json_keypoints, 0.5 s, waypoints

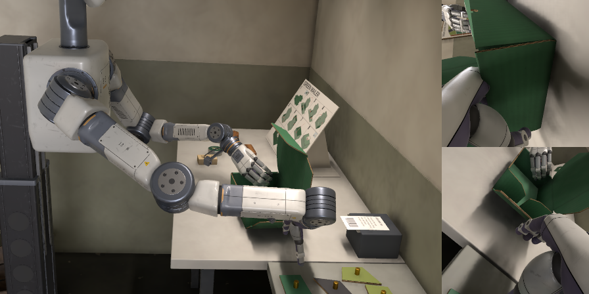R 635 -306 63, 7 16 -98, -11 98 15, 96, tips 15 -12 123, 21 106 124, 4 106 125, -12 107 121, -28 105 102. L 618 132 39, 80 -3 -59, 3 100 -1, 30, tips 15 -25 124, 21 -70 125, 4 -69 125, -12 -70 121, -28 -72 109. Base. Camera 348 -1442 745, 7 93 -35, 100 -6 5
{"right": {"points": [626.5, -325.2, 180.9, 641.8, -362.6, 53.9, 628.8, -248.7, 71.7], "thumb": [15.2, -12.0, 123.0], "index": [21.4, 105.9, 124.0], "middle": [3.7, 106.1, 125.5], "ring": [-12.3, 107.2, 121.3], "little": [-27.8, 104.6, 102.0]}, "left": {"points": [521.6, 135.2, 110.6, 618.9, 156.6, 39.1, 617.4, 106.7, 39.6], "thumb": [15.1, -24.5, 123.8], "index": [20.6, -69.6, 125.1], "middle": [4.2, -69.1, 125.0], "ring": [-12.4, -69.6, 121.4], "little": [-27.8, -71.5, 109.4]}, "base": [0.0, 0.0, 0.000]}

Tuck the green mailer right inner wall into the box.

{"right": {"points": [623.6, -319.1, 182.5, 640.6, -338.4, 51.8, 627.3, -228.1, 85.2], "thumb": [15.7, -12.3, 123.4], "middle": [3.7, 106.8, 124.8], "ring": [-12.4, 107.1, 121.3], "little": [-27.9, 105.1, 102.2]}, "left": {"points": [520.2, 135.2, 99.5, 618.9, 157.2, 30.3, 617.3, 107.2, 30.1], "thumb": [15.5, -24.8, 123.5], "index": [20.6, -69.5, 125.1], "middle": [4.2, -70.1, 124.3], "ring": [-12.4, -69.7, 121.4], "little": [-27.8, -71.7, 109.4]}, "base": [0.0, -0.1, 0.000]}
